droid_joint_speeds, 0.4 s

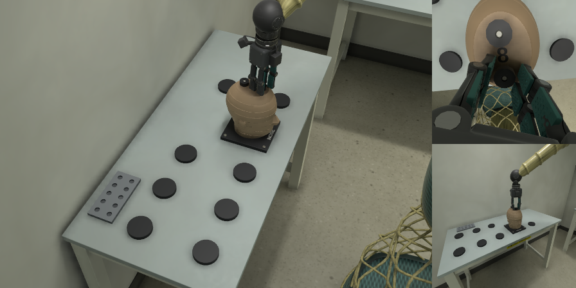R joints 140 28 34 110 129 57 76, 693 -152 1015, 0 0 -100, -46 -89 0, 35. Torso joints 599. Base. Camera 483 945 1932, 21 -65 -73, -95 -31 0

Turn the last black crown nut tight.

[0.03, 0.01, 0.01, -0.01, 0.02, 0.04, -0.01, 0.64, 0.000, 0.000, 0.000, 0.000]
